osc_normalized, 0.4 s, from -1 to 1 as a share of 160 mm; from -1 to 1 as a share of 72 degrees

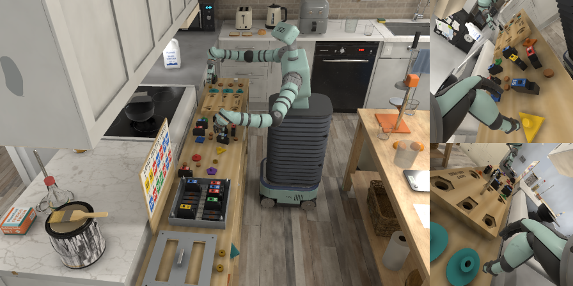R 625 -179 946, 0 0 -100, 20 98 0, 60, tips 13 3 104, 17 75 105, 4 76 105. L 475 532 947, 0 0 -100, -53 85 0, 60, tips 13 -3 104, 17 -75 105, 3 -75 105. Base. Camera 252 2074 2012, 13 -80 -58, -99 -13 -4

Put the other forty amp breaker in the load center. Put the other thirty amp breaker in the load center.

[-0.001, -0.003, 0.000, 0.000, 0.000, 0.000, -0.49, 0.000, 0.000, 0.000, 0.000, 0.000, 0.000, 0.000, 0.000, 0.000, -0.001, -0.003, 0.002, 0.000, 0.000, 0.000, -0.50, 0.000, 0.000, 0.000, 0.000, 0.000, 0.000, 0.000, 0.000, 0.000, 0.000, -0.556, 0.001]
